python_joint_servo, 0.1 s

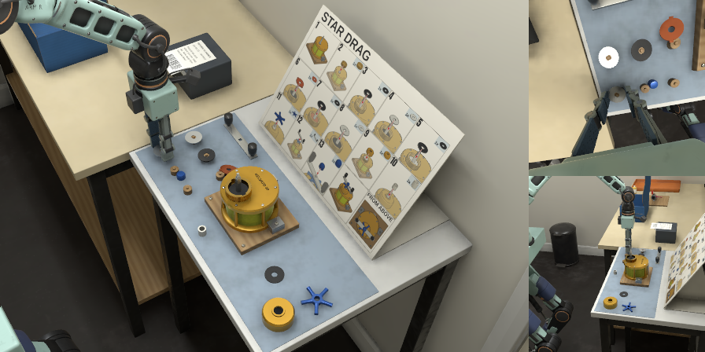R joints -41 46 -21 93 22 46 11, 517 236 812, 0 0 -100, -2 -100 0, 36. Torso joints 309. Base. Camera 116 -679 1857, 38 52 -76, 81 -58 1
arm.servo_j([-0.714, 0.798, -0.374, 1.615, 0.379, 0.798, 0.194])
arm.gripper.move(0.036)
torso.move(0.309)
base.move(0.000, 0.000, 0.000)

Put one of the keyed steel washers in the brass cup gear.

arm.servo_j([-0.715, 0.794, -0.376, 1.616, 0.377, 0.802, 0.195])
arm.gripper.move(0.031)
